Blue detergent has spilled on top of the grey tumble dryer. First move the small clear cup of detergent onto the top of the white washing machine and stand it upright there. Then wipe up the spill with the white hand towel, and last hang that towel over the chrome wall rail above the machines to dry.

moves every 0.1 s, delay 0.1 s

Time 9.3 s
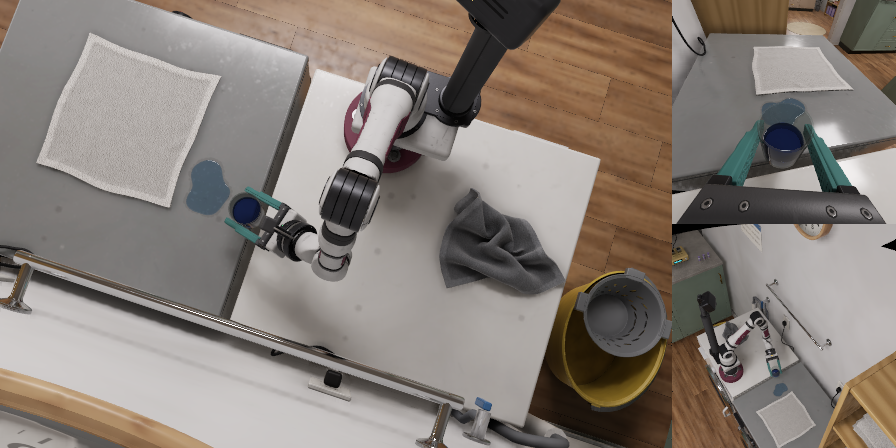C584 R451844294429557542551500586058

R522501450500481499500
R526501452500482500500
R529501454499483500500
R532500456499483499500
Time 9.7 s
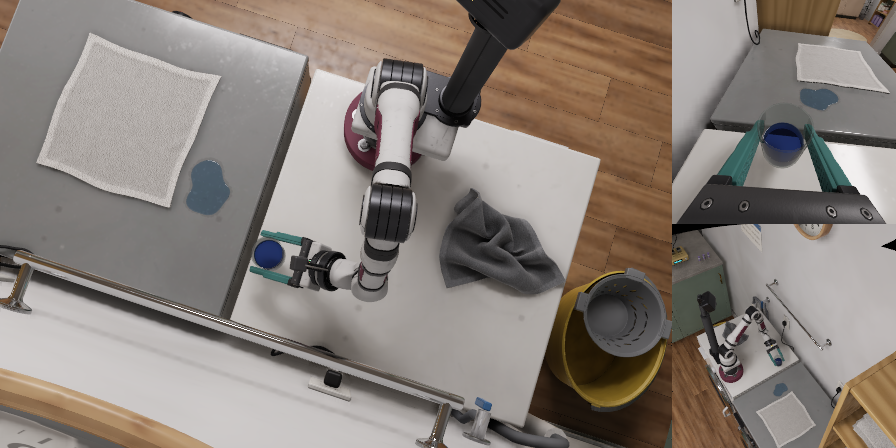C584 R461844273420557521526500597058

R535500459500483499500
R538501461500483499500
R540501464500483499500
R540503468499484499500
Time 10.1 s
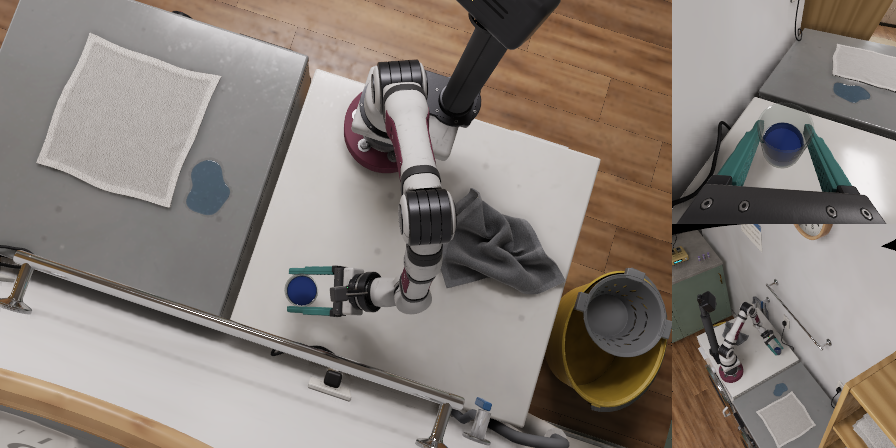C584 R477844255418557501501500600058

R537506473499486500500
R530510480500489500500
R521515487500492499500
R511518493
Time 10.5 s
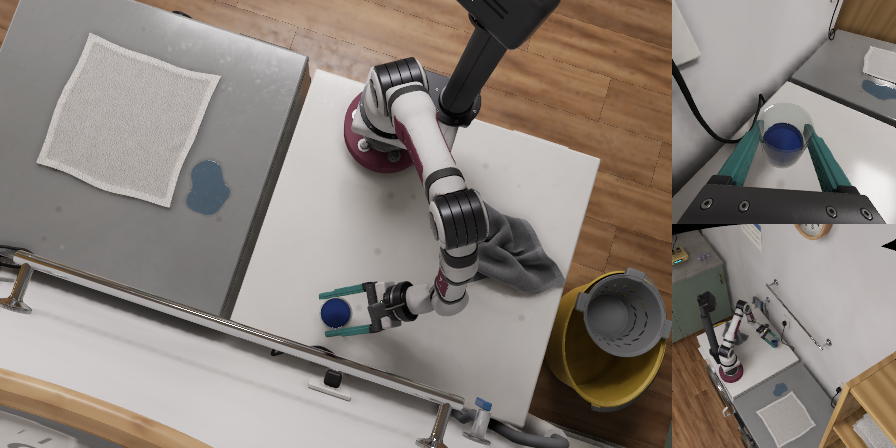C584 R492847245419557485482500598058

R504518498
R501513499
R500507500
R500503500500499500500
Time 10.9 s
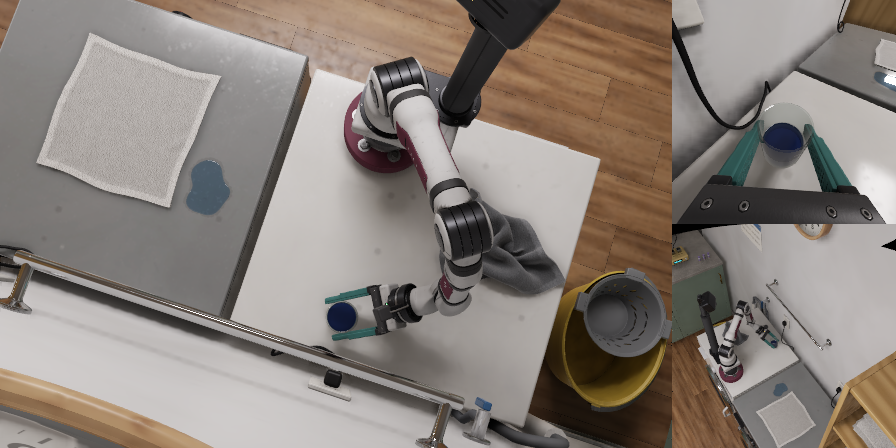C584 R494854244420557484480500598058

hold
hold
R500500500500500500522
hold
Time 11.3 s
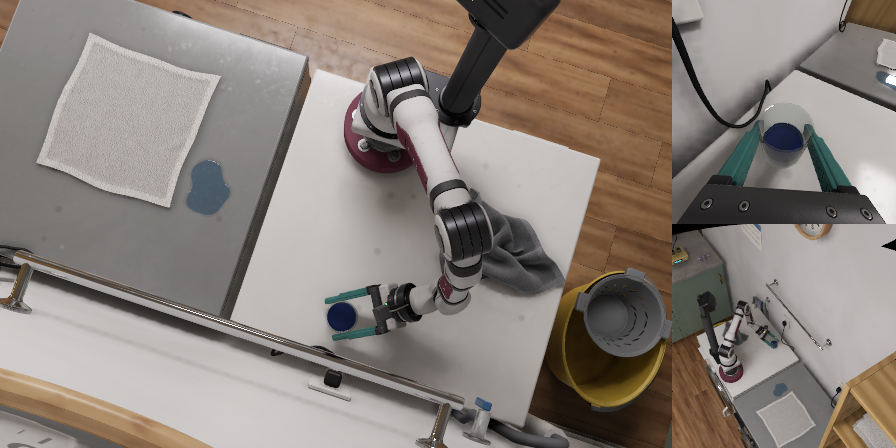C584 R494855244420557483479500598058

hold
hold
hold
hold
